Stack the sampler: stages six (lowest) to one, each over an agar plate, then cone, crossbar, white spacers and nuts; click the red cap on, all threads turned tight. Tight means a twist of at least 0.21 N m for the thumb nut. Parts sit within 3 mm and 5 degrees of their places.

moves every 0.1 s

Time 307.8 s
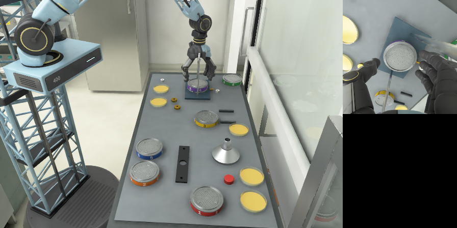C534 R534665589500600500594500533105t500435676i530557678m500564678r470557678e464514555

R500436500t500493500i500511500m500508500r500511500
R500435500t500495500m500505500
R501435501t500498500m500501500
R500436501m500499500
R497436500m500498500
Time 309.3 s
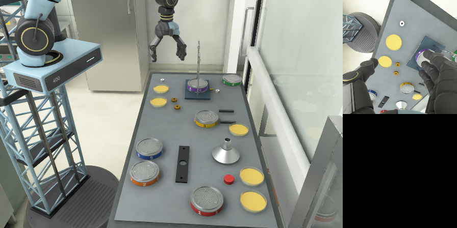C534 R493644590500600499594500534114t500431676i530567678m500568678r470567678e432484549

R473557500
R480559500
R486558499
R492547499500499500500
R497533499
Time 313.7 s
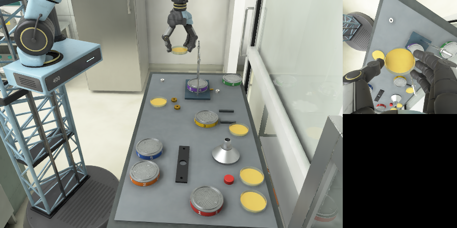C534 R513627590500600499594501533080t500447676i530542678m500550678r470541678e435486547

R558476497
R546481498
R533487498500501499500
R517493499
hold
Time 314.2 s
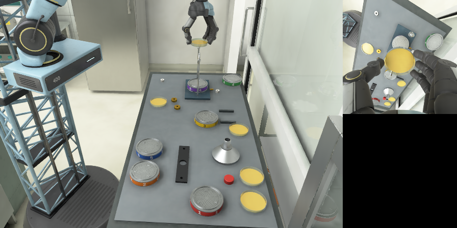C534 R534619589499600499595501532080t500447676i530542678m500550678r470541678e444492546

hold
hold
R500513499
R500529499
R500548500
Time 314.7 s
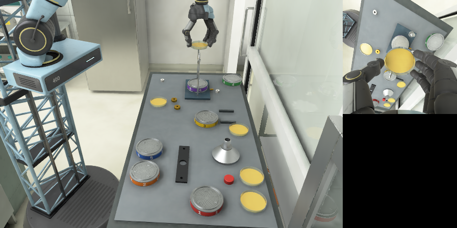C534 R534624589500600499595500532080t500447676i530542678m500550678r470541678e446494547

R500558500
R499564499
R500565499
R499563499
R499558499
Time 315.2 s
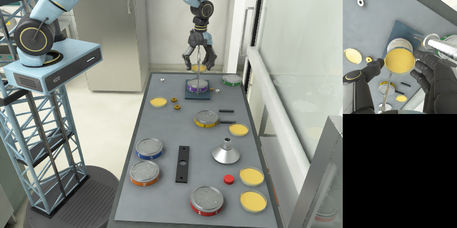C534 R534656589499600499595501532080t500447676i530542678m500550678r470541678e460508552

R499545500
R499531500
R499518500
R499512499
hold
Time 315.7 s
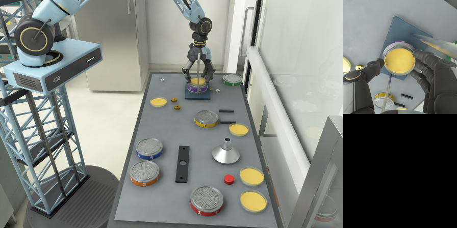C534 R534672589500600499595500532080t500447676i530542678m500550678r470541678e466516555

R500502500
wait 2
Rt500505500i500499500m500493500
R500499500t500502500m500498500
Rt500499500i500501500m500501500r500501500
R500497500
R500487499t500499500i500502500m500501500r500502500
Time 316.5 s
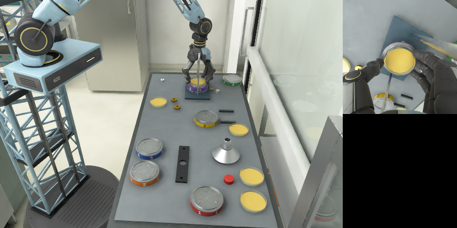C534 R534672589500600499595500532083t500446676i530542678m500552678r470542678e466516555

R500473499t500499500i500502500m500501500r500502500
R500456500t500497500i500506500m500503500r500506500
R500443500t500493500i500512500m500507500r500512500
R500436501t500490500i500515500m500509500r500515500
R500435500t500488500i500515500m500511500r500515500
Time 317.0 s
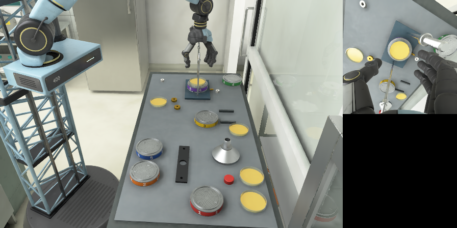C534 R534646589501600500595500532097t500439676i530555678m500559679r470555678e456504551

R500436499t500488500i500513500m500511500r500513500
R500437497t500489500i500511500m500511500r500512500
R496438491t500493500m500506500
R492442482t500497500r500504500
R484457466t500500499m500499500
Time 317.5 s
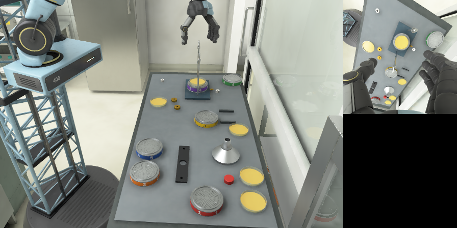C534 R532614584501600500595499532119t500428676i530568678m500570679r470569678e442489544

R478476452500501501500i500501500
R475497445
R475511444
R474520445m500499499
R474522445
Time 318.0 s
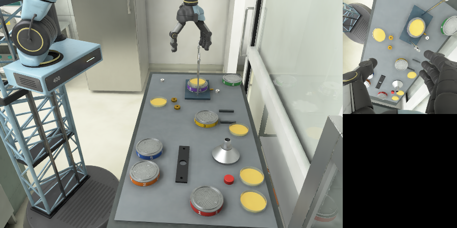C534 R519616556500600500595500531117t500428676i530569678m500569678r470569678e429480532

R474523445
R475523446e491495486
R475523446
R474523446
R474523445499501500500
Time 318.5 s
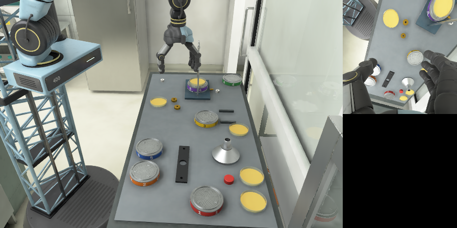C534 R506629528500600500595500531117t500428675i530569678m500568678r470569678e425478523

R474523445
R475523447
R475523447500500500500
R475523446
R474523446
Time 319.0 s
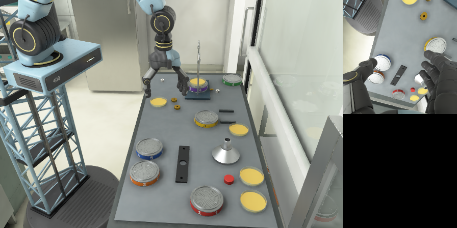C534 R492641500501600500595500531117t500428675i530569678m500568678r470569678e425478512

R474523446
R475524447
R476528449
R478534453
R483543463
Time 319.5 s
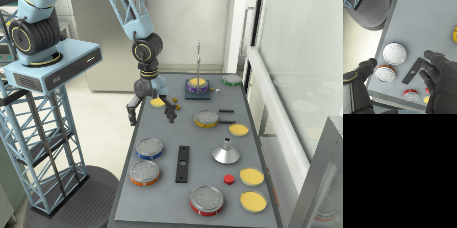C534 R480656474500600500595500531117t500428675i530569678m500568678r470569678e429484495

R488549474499501500500
R493544487
R497532496
R499516500
R500506501500500500500
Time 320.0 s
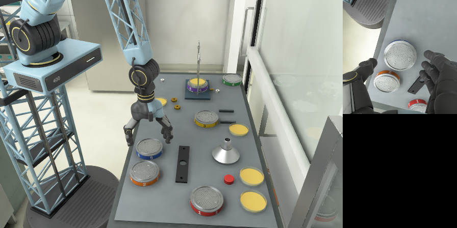C534 R478673469500600499595500530117t500428675i530569678m500568678r470569678e441496485

R501500500
hold
hold
hold
R500508501
R499517501
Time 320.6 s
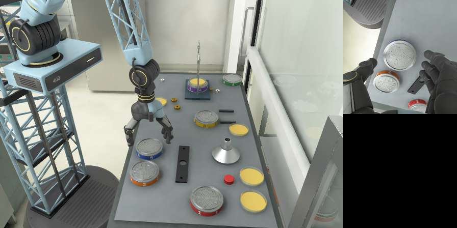C534 R478674469500600499595500530117t500428675i530569678m500568678r470569678e442496485

R499522501
R500521500
R499516500
R499511500
R500506500
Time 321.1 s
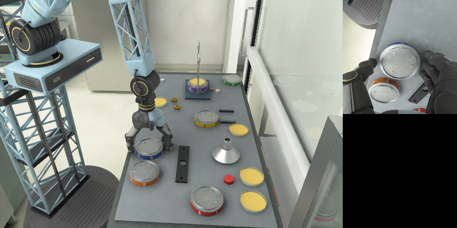C534 R478683469500600499595500530117t500428675i530569678m500568678r470569678e449503482

hold
hold
hold
Rt500504501i500497500m500495501r500497500
Rt500508501i500494500m500492501r500494500
Rt500511500i500490500m500489500r500490500
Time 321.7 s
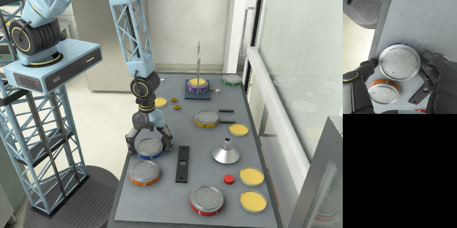C534 R478684469500600499595500530107t500433676i530565678m500563678r470565678e449504482

Rt500510500i500489500m500489500r500489500
Rt500507500i500490500m500501500r500490500
Rt500499500i500501500m500499500r500501500
Rt500503501i500502500m500496500r500502500
Rt500507501i500500501m500492500r500500501
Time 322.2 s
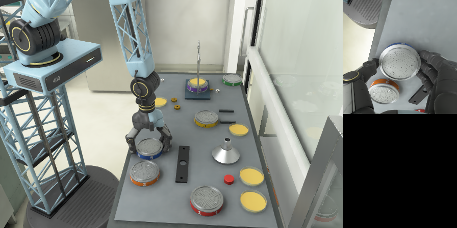C534 R478684469500600499595500530102t500436676i530558678m500561678r470558678e449504482

R499495500t500508501i500498500r500498500
R499486500t500513500i500493500m500488500r500493500
R501472502
R504456507i500494500m500486500r500494500
R508447516t500512500m500485500
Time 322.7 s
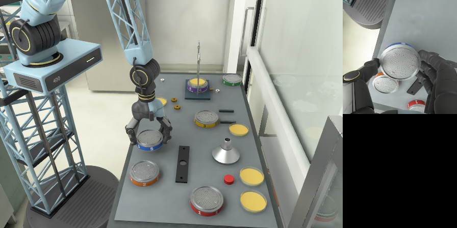C534 R479670471500600499595500530099t500438677i530554678m500561678r470554678e442496486

R513447528
R519455539
R523463547
R524469551
R525472553500499500500
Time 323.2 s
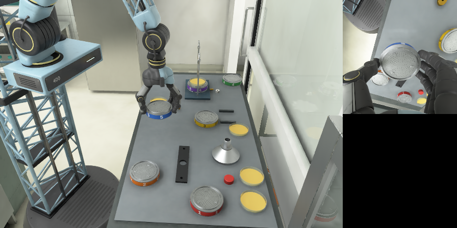C534 R489650493500600499595500530099t500438677i530553679m500561678r470554679e430483504

R526473554e495491534
R526474554
R525473554
R525473553
R525473553
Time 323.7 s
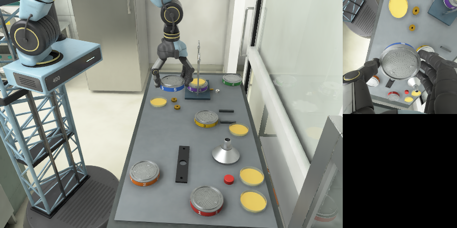C534 R502636521500600499595500531099t500438677i530553679m500561678r470554679e427479520

R525474553
R525474554
R525473554500499500500
R525473553
R526473553
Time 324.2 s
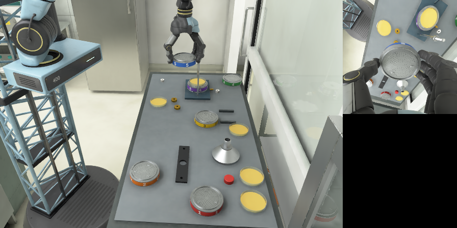C534 R515622549500600498595500531099t500438677i530553679m500561678r470554679e428479531

R526473553
R525473554
R525474554
R525475554
R524486552
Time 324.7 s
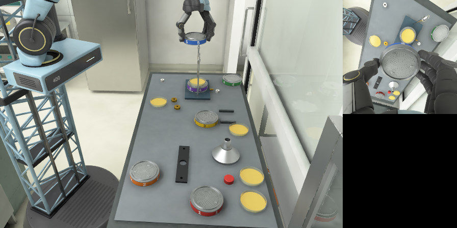C534 R528608577500600499595501531099t500438677i530553679m500561678r470554679e433483540

R522506548
R517523535501499500500
R509529518
R502522504
R499510499
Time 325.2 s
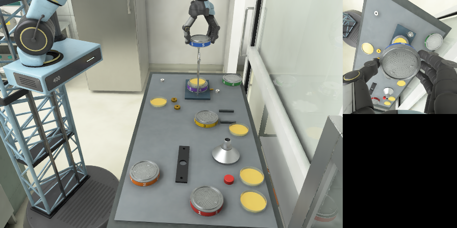C534 R534618589499600499595501532099t500438677i530553679m500561678r470554679e444491548

R499502499500500499500
hold
hold
R500513500
R500529500
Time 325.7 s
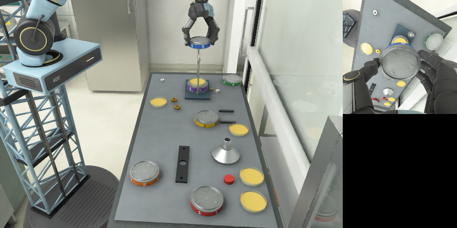C534 R534622589500600499595500532099t500438677i530553679m500561678r470554679e444492548

R500547499
R500557499
R499563499
R499564500
R499563499
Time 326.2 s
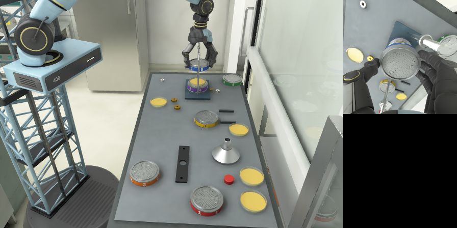C534 R534653590500600499595501532099t500438677i530553679m500561678r470554679e457504553

R499558498
R500545498
R500530499
R499517500
R499511500
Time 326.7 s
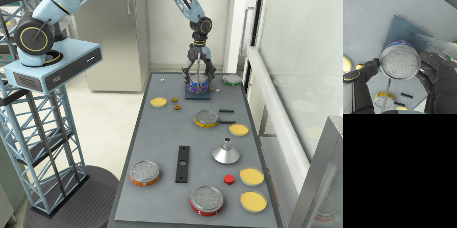C534 R534671589500600499595501532099t500438677i530553679m500561678r470554679e466516556

R500506500
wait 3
Rt500506500i500498500m500493500r500498500
R499499500t500499500i500500501m500500501r500500501
Ri500501500m500501500r500501500
R499496500i500501500r500501500
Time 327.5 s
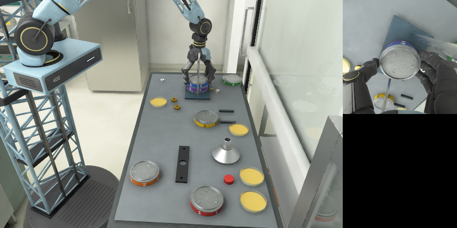C534 R534672589500600499595500532103t500436676i530554679m500562678r470555679e466516556

R500487500t500499500i500501500m500501500r500501500
R500475500i500502500m500501500r500502500
R500459500t500495500i500505500m500505500r500505500
R499447499t500493500i500512500m500508500r500511500
R497442497500499500500i500511499r500511499
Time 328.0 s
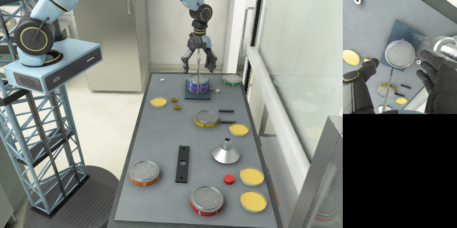C534 R534654589501600499595500532113t500431677i530562679m500568678r470562679e459507554

R490448493500497500500t500497499i500508499m500503499
R475475484500489501500m500499499
R461505475500480501500m500498500
R454524471500475501500
R453527471500474501500
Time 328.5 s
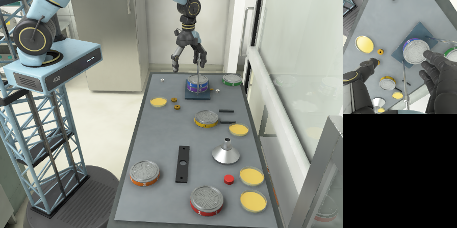C534 R517650579501600499581500558115t500430676i530567678m500568678r470568678e449495544

R453528472500474501500
R453528472500474500500
R453528471500475500500
R453527472500475501500
R456526473500476501500
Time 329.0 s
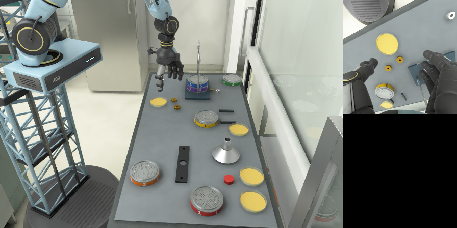C534 R493665564501600500546500589115t500430676i530567678m500568678r470568678e448493536

R461525476500477501500
R472523483500483501500
R485519491500488500500
R495511497
hold
